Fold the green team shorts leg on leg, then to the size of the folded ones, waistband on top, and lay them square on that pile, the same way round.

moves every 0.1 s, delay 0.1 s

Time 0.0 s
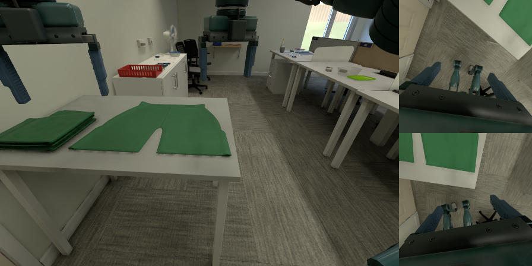C532 R519531363500600500596500529110e565497307 L443529322500600501595500530110e414487254 E482531

hold
B502502497
B508505489
B515511478
B523516468
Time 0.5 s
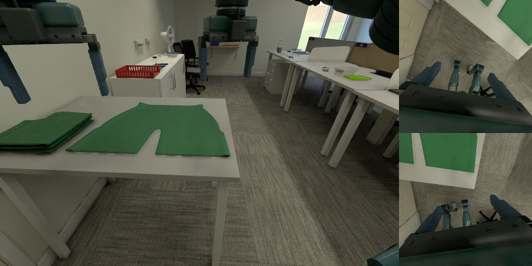C531 R519531363500600500596500529110e565497308 L443529322500600501595500530110e414487253 E482531

B530521458
B537525449
B542528442
B547530436
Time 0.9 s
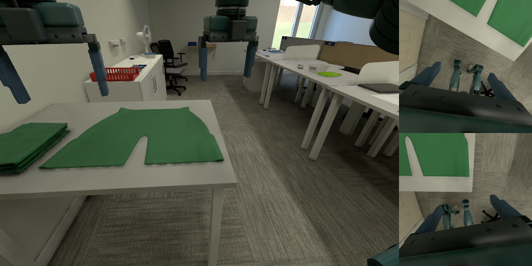C531 R519531363500600500596500529110e565497307 L443529322500600501595500530110e415487251 E482531

B549532432
B550532430
B551532430
B550532432
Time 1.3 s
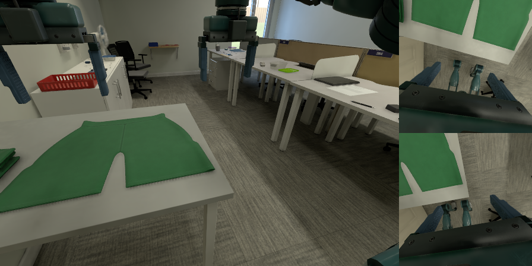C532 R519531363500600500596500529110e566497307 L443529322500600501595500530110e416487250 E482531

B548531434
B544529439
B539526445
B533522453
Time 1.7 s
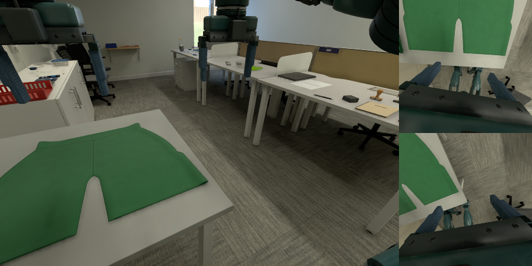C532 R519531363500600500596500529110e566497307 L443529322500600501595500530110e415487251 E482531

B527518461
B520514472
B512509483
B505504493
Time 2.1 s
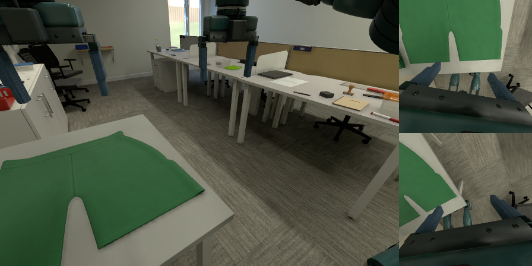C532 R519532363500600500596500529110e565497307 L443529322500600501595500530110e414487253 E482531

hold
B500500499
B501501498
B503502496
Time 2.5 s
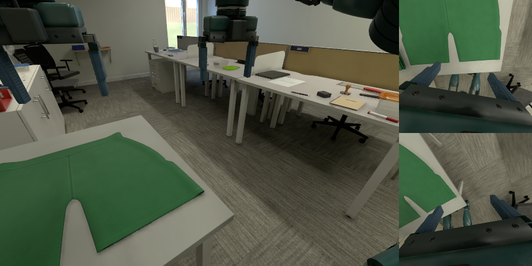C532 R519531363500600500596500529110e565497308 L443529322500600501595500530110e414487254 E482531

B504503495
B505503494
B505504493
B505504492
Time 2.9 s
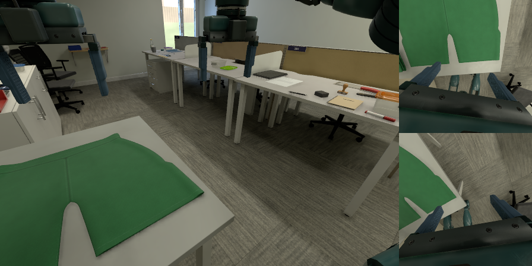C532 R519531363500600500596500529110e565497307 L443529322500600501595500530110e414487254 E482531

B506504492
B507505491
B507505490
B507505489
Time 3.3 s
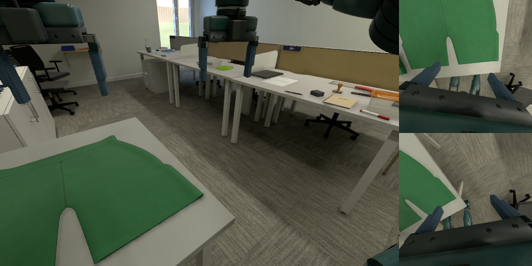C532 R519531363500600500596500529110e565497307 L443529322500600501595500530110e414487254 E482531

B507505489
B508506488
B509506488
B509506488
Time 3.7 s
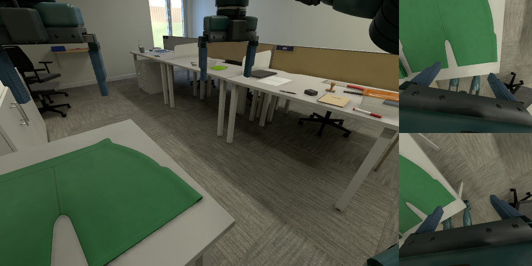C532 R519531363500600500596500529110e565497307 L443529322500600501595500530110e414487254 E482531

B509506488
B508507488
B508507487
B509506487
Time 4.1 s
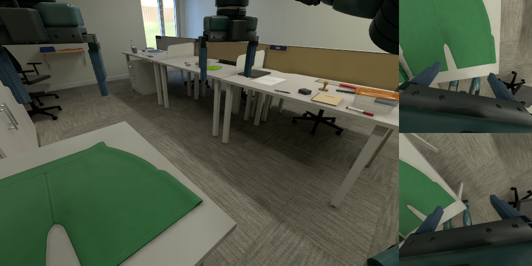C532 R519531363500600500596500529110e565497307 L443529322500600501595500530110e414487254 E482531

B509506488
B508506489
B508506489
B508505489
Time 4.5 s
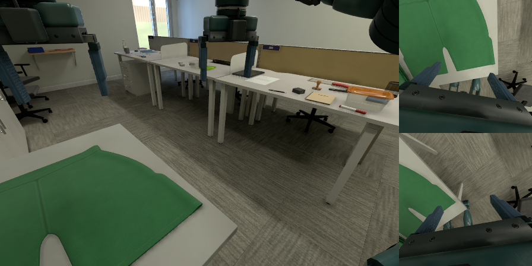C532 R519531363500600500596500529110e565497307 L443529322500600501595500530110e414487254 E482531

B507505489
B506505490
B506505491
B506504492
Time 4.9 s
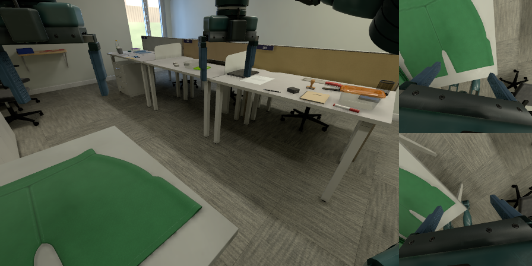C532 R519531363500600500596500529110e565497307 L443529322500600501595500530110e414487254 E482531

B506504493
B505503494
B504503494
B503502495
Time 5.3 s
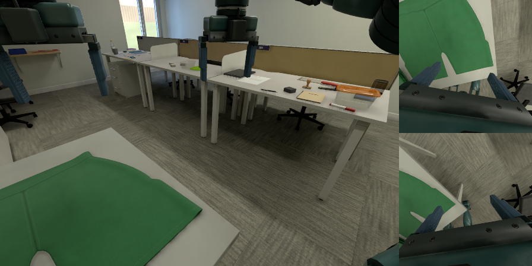C532 R519531363500600500596500529110e565497307 L443529322500600501595500530110e414487254 E482531

B502502496
hold
B501501499
hold
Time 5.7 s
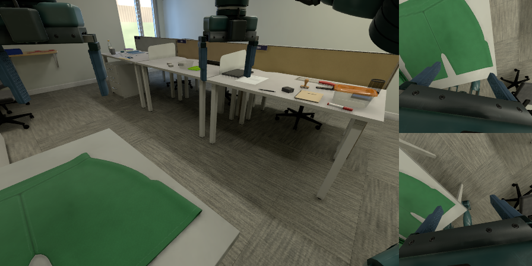C532 R519531363500600500596500529110e565497307 L443529322500600501595500530110e414487254 E482531

hold
hold
hold
hold
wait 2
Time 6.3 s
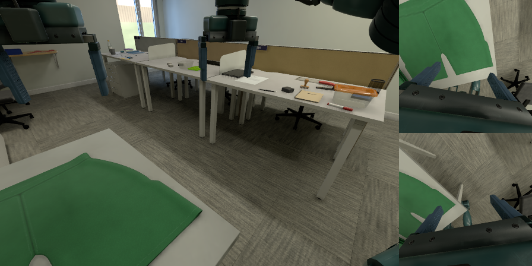C532 R519531363500600500596500529110e565497307 L443529322500600501595500530110e414487254 E482531

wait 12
E506502
E527507
E559515
E593524
E619531
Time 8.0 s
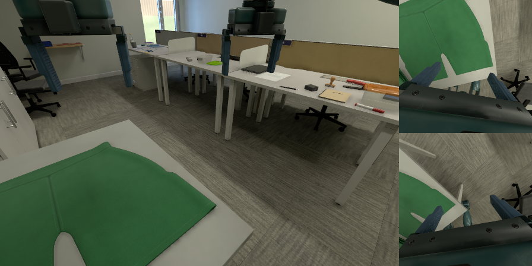C534 R539531359500600500599500515110e576496297 L458528330500600501599500516110e419486267 E491534

E632534
E630533
E612529
E582521
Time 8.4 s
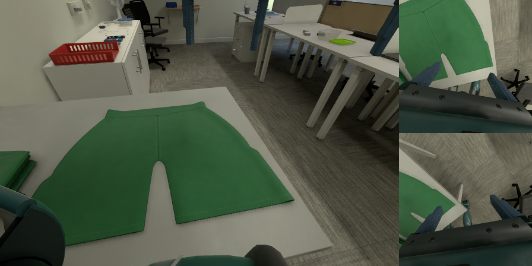C542 R603527321500600500592500461110e602493249 L518525338501600501592500462110e452483305 E522542

hold
hold
hold
hold
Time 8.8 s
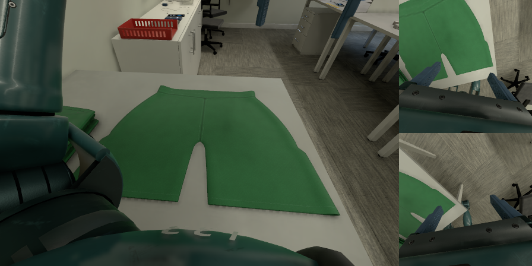C545 R620526297500600500582500442110e605492227 L542524332501600500582500443110e470482314 E535545

hold
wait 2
R496505499500499500500 L501506506501499500500
R491511499500497500494 L502511513502497499494
R488515499500496500500 L503515517503496499500
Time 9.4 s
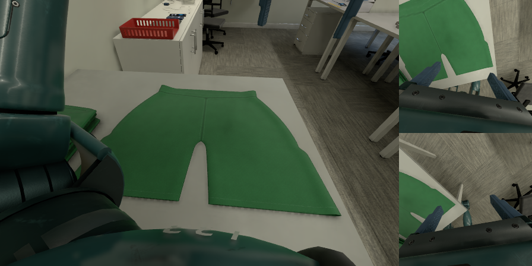C545 R620526297500600500582500442110e605492226 L542524332501600501582500443110e470482315 E535545

R486516498500496500494 L503517519503496499493
R485517498500496500500 L504519521504496498500
R484519498500495500495 L504520522504495498496
R483521498500495500500 L504521524504495498500
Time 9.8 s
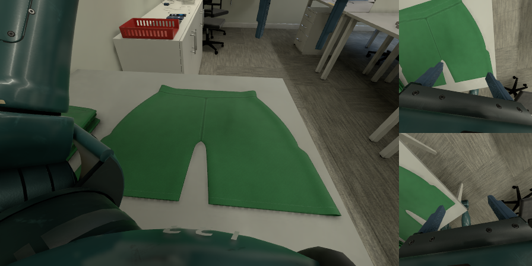C545 R614534296500600500585500448100e607492223 L544532341502600506586501448100e471485318 E535545

R482523498500495501495 L504523526505495498494e503513512
R481523498500494501500e503502496 L504524527505495498500e503514512
R480523497500494500495e502501497 L505525527505494498495
R479524497500494500500e503502498 L505525528505494498500
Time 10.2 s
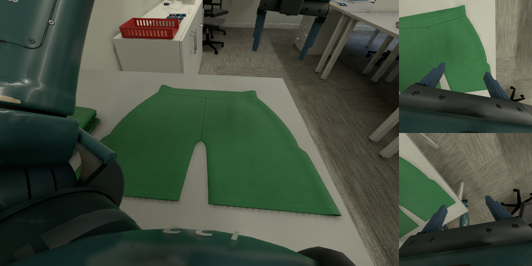C545 R606543295500600500589500455090e609494220 L546542352504599513589502455090e472490322 E535545

R479525497500494500495e503504500 L505526529505494498495e506518514
R479526498500494500500e503504502 L505527530506494498500e506521514
R478526498500493501495e502505503 L505527530506494498495
R479525497500493501500 L505525529505494498500
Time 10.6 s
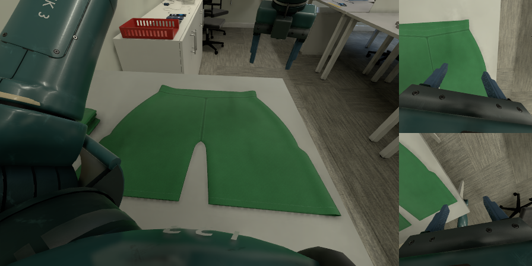C545 R598553294501600500593500462080e610495220 L547552363505598519593502463080e475497327 E535545

R479525497500494500495 L505526529505494498495e508521510
R479524498500494500500 L505526529505494498500e508522510
R480524498500494500495 L505525528505494498495
R481523497500494500500 L505523526505494498500
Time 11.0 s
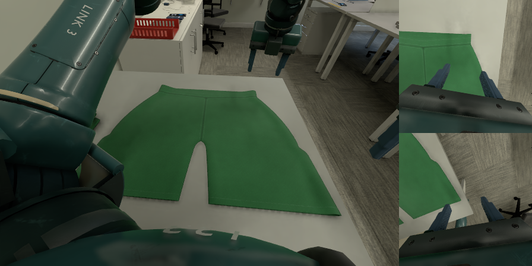C545 R588565293500600500596500473070e611497223 L550565378506596528596502473070e479506331 E535545

R482522497500494500496 L505523525505494498496
R482521498500495501500 L504522525505495498500
R483520498500495501497 L504520523505496498497
R485518498500495500500e496502510 L503518521504496498500
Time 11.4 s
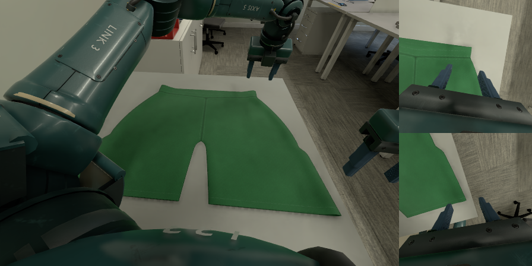C545 R580574292500600500598500480061e611499227 L551574387505594534598501481061e484513333 E535545

R486516498500496500497e495500509 L503517520504496499497e510521503
R488515498500497500500 L503515517503496499500
R490513499500497500500 L503513514503497499500
R494507499 L502507508502498499500
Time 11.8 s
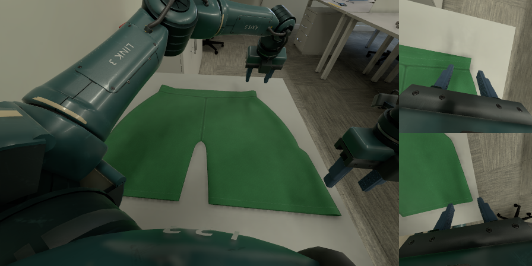C545 R574582291500600500599500487055e609500231 L553582397505591540599500487055e489522334 E535545

hold
R500499500
hold
R500501501
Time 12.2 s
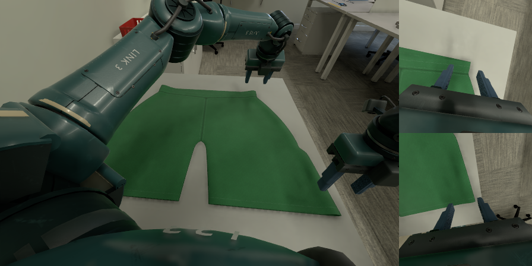C545 R572584291500600500599500489055e609501232 L553584399505591542599500489055e490524333 E535545

R501505500 L500505500
R501510499 L500510500
R501514499 L499515500
R501517500 L499517500
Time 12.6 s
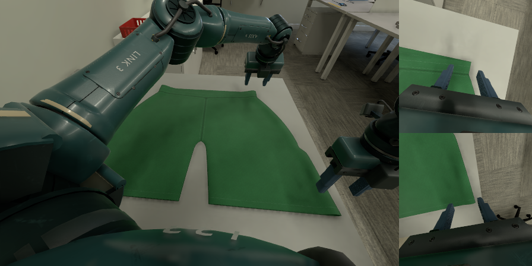C545 R572587291500600500599500489055e609502233 L553587399505591542599500489055e490525334 E535545

R502518500 L499518500
R502517500 L500517500500501501500
R501515499501500500500 L500515500
R500512499 L500512500500500500500
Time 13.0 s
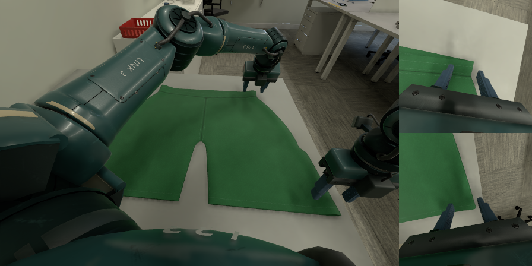C545 R573595291500600500599500489055e610505235 L553595399504591542599500489055e490528334 E535545

R500507500 L499507500
hold
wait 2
R500500500 L500501500
R500502500 L500502500
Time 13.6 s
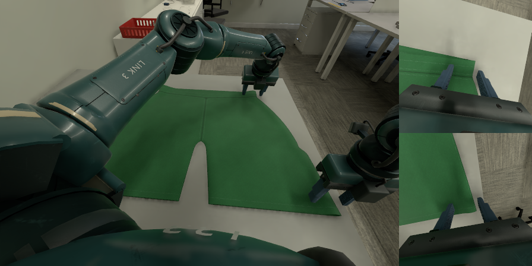C545 R573597291500600501599500489055e610507236 L553597399504591542599500489055e491530334 E535545

R500503500 L500503500
R500503500 L500503500
R500503500 L500503500
R500503500 L500504500
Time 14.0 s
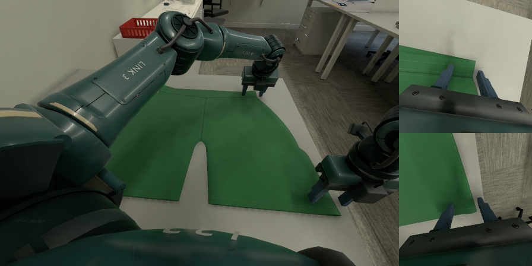C545 R573598291500600501599500489055e610507236 L553598399504591542599500489055e491531334 E535545

R500503500 L500504500
R500504500 L500504500
R500504500
R500503500 L500504500
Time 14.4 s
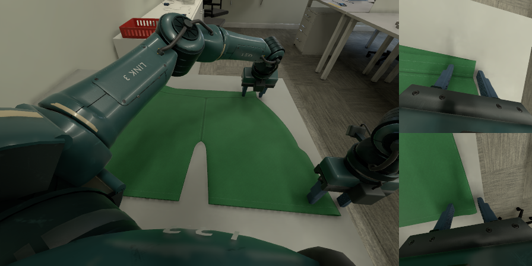C545 R573600291500600501599500489055e611508237 L553599400504590542599500489055e491531335 E535545

R500503500
R500504500
L500505500
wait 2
R501504500499500500494 L500504500499500500494
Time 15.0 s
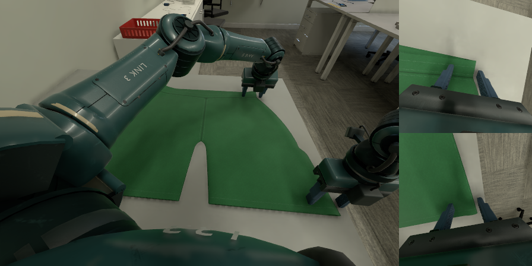C545 R573600291500600501599500489055e611509237 L553599400504590543599501489055e491531335 E535545

hold
R501503500
R501503500500500499500 L501504500500500499497
hold
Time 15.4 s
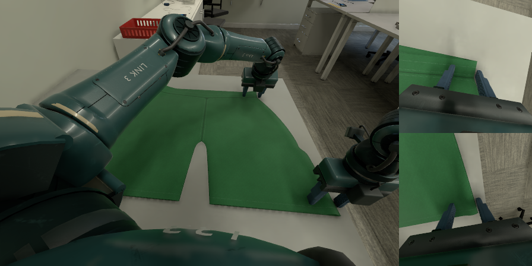C545 R572600291499600500599501489049e611509237 L553599400504590542599501489046e492531334 E535545

hold
hold
L501505499
hold
L501505500499500499503
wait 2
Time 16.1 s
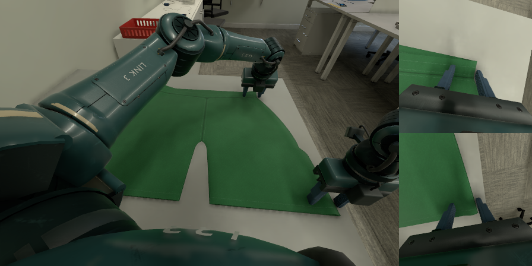C545 R572600291499600501599501489049e611509237 L553599400504590543599500489049e491531335 E535545

hold
hold
L501505499499501500497
hold
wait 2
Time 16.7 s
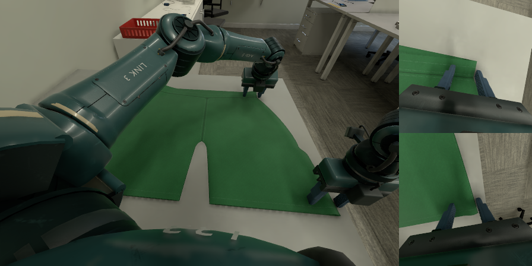C545 R572600291499600501599501489049e611509237 L553599400504590543599501489046e491531335 E535545

hold
hold
hold
L501505500499500499503
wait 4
R502504500 L500504500
hold
L500505500
R501503499500500499497
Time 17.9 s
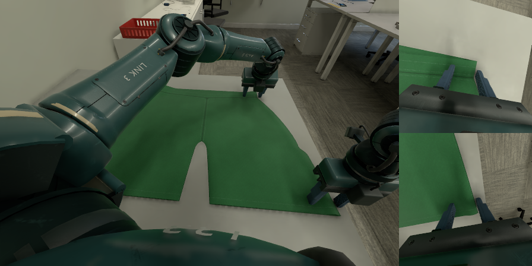C545 R572600291499600501599501489049e611509237 L553599400504590542599500489049e491531335 E535545

R501503500500500499496
R502503500499500499490
R502503500499500499496 L500505500499500500490
hold
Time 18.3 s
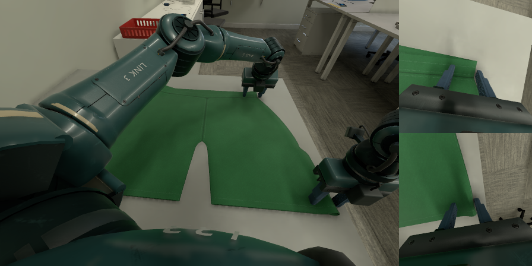C545 R572600291499600501599501489041e611509237 L553599400504590543599500489049e491531335 E535545

hold
R501504499
R501504499500500499493 L501505500500500499495
hold
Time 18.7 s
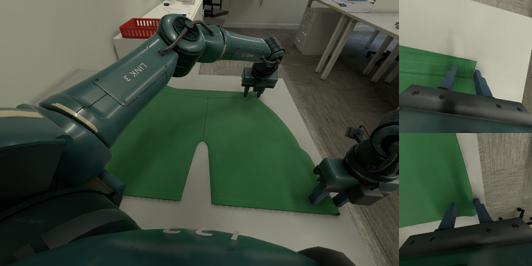C545 R573600291499600501599501489041e611509237 L553599400504591542599501489040e491531335 E535545

hold
R501503500 L501504500499500500500
R501503500499500500493 L501505500499500500492
hold
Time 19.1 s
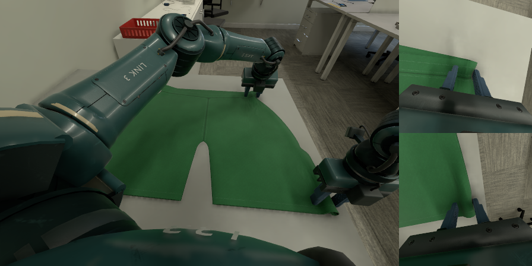C545 R572600291499600501599501489035e611509237 L553599400504590543599501489035e491531335 E535545

R502504499
hold
R502504499499500499493 L501505499499500499493
hold
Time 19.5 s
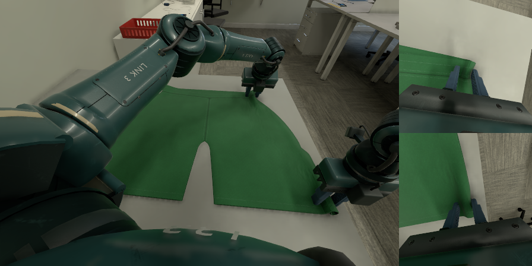C545 R572600291499600501599501489024e611509237 L553599400504590543599501489024e492531335 E535545

hold
R502503499
R502503499500500499493 L500504500499500500493
hold
R501504499 L501505500
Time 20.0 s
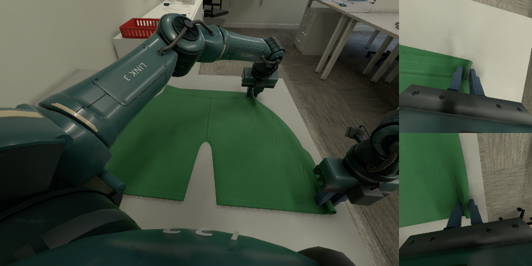C545 R573600291499600501599501489016e611509237 L553599400504591542599501489015e491531335 E535545

hold
R501504499499500500492 L501505500500500500492
R501504499499500500492 L501505500500500500492
R501504500499500499494
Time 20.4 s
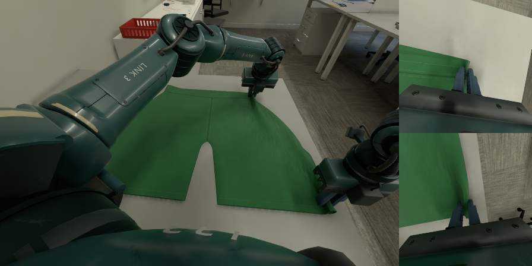C545 R573600291499600501599501489013e611509237 L553599400504590543599501489007e491531335 E535545

R501503500499500499494
R501504499499500500494
hold
R501503500
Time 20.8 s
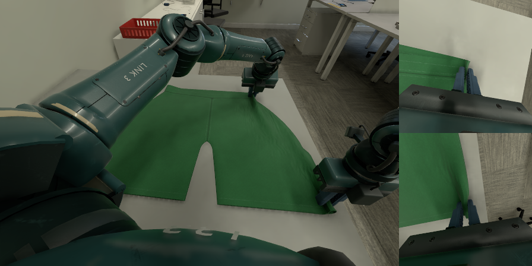C545 R573600291499600501599501489012e611509237 L553599400504590543599501489007e491531335 E535545

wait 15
R501503500
hold
hold
hold
hold
hold
hold
R501504500
hold
hold
R501503500
hold
hold
hold
hold
hold
hold
R501504500
hold
hold
R501503500
hold
hold
hold
hold
hold
hold
R501504500
hold
hold
R501503500
hold
hold
hold
R500497500500500500500 L500502500499500499500
R500491500 L500500500
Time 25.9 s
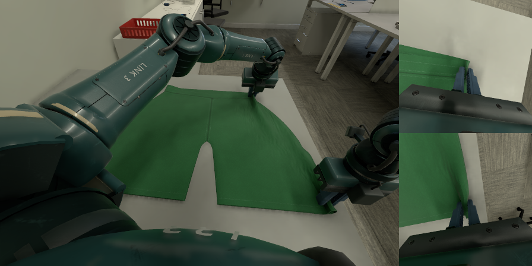C545 R573600291499600500599501489012e611509237 L553599400504590543599501489007e491531335 E535545

R499486500500500501500 L500497500499500499500
R498482500500500502500 L499494500
R497480500500500502500 L499492500499500499500
R496479501 L499492500
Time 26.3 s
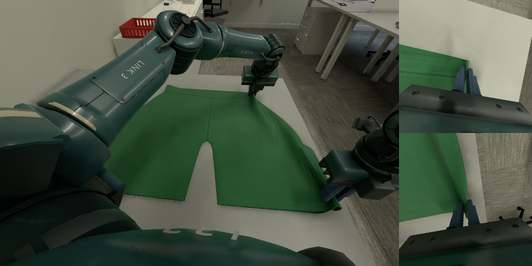C545 R572593291497600501599503489011e611507234 L553597399505591541599500489007e490530335 E535545

R495478501500500502500 L498491501500500499500
R495477501e498491494 L498491501500500498500
R494476502500500502500e496489495 L498490501
R492476502500500502500e496491497 L498490500499500499500
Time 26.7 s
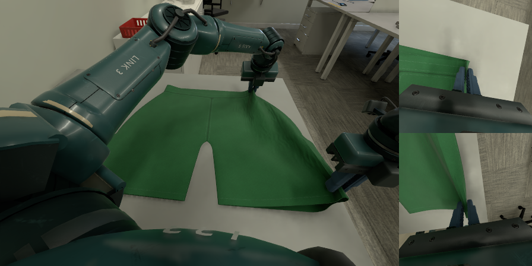C545 R570583291495600501599505489011e611504232 L552593399507591541599497489007e488528335 E535545

R490475502500500503500e497492496 L497490500
R488475501500500503500e496492497 L496490500499500499500
R487474502500500503500e495491498 L496490500
R486475502500500502500 L496490501
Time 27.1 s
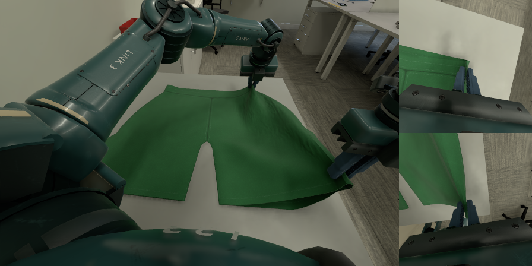C545 R565572292491600501599509489011e609500230 L550589399508592539599496489007e486525336 E535545

R484475502500500502500 L495489501499500499500
R483476502500500503500 L494490500
R482476502500499503500 L494490500
R481477502500500503500 L495490501500500499500
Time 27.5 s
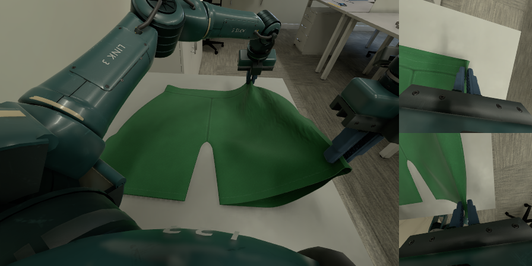C545 R559563293488599501599512489011e607496230 L548585400509592539599495489007e483523336 E535545

R480478503500500503500e489490503 L494490501
R479479503501500503500 L493491501499500499500
R478480503501500503500 L493490500
R478481502 L493491500499500499500
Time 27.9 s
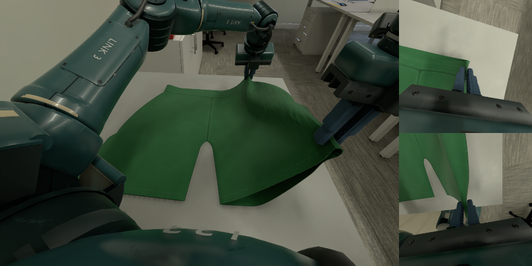C545 R549551294483599502598517490011e602492232 L545580400510592538599493489007e479520337 E535545

R478483503500500502500 L493492501
R478485503500500503500 L493492501
R478486503500500503500 L493493501499500499500
R479488502500500502500 L493494501
